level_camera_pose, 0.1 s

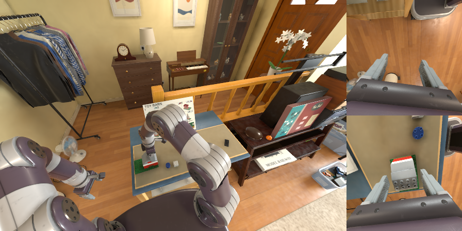R -137 689 370, 0 100 0, 30 0 -95, 76. L -424 721 184, 1 100 -1, 3 -1 -100, 76. Base. Camera 821, 0 69 73, 100 0 0
R466672342500600500530500405076 L394680296501600499503499400076 B500500500

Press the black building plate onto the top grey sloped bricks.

R474667345500600500522500402076
